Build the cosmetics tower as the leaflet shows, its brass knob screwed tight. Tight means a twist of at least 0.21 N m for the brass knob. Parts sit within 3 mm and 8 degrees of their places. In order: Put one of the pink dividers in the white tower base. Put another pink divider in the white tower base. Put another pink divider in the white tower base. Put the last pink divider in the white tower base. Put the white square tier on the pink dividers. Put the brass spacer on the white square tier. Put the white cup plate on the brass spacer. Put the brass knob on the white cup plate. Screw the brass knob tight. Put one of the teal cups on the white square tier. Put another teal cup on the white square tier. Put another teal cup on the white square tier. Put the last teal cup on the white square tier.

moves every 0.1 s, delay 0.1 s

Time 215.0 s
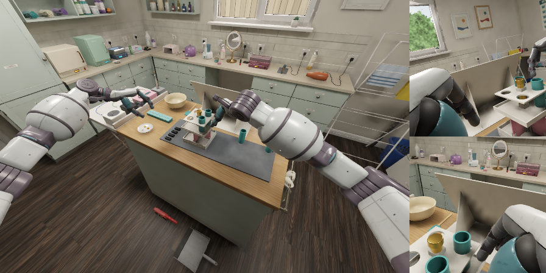C543 R516613402456587520527492596032t521521653i522594655m509554593e623603300 L424611418556583495432543441027t521475653i523409655m508446593e365589298 E500543

R536512497498486487500
R537511500498486487500e524477490
R537511504498486487500e520477493
R536511508498486487500e515479496
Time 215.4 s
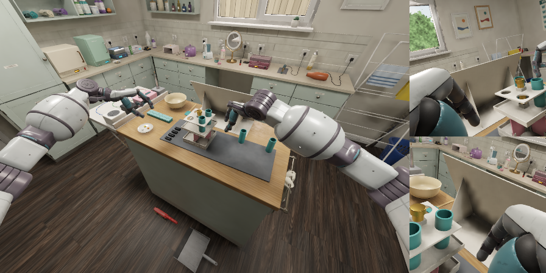C543 R531618400470595510506491599032t521521653i522594655m509554593e634595296 L424611418556583495432543441027t521475653i523409655m508446593e365589298 E500543

R535513513497486487500
R534512518498486487500
R533512522498487488500
R530512521498488488500
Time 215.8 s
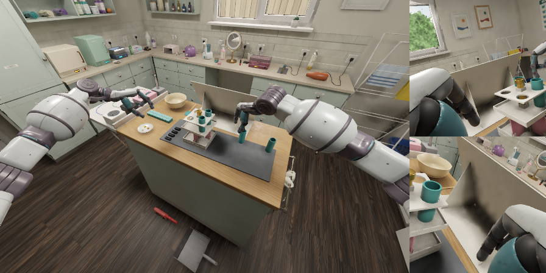C543 R546623404487599503485495599032t521521653i522594655m509554593e638588295 L424611418556583495432543441027t521475653i523409655m508446593e365589298 E500543

R523512518499490491500
R514513511500494494500
R507513504500497497500
hold
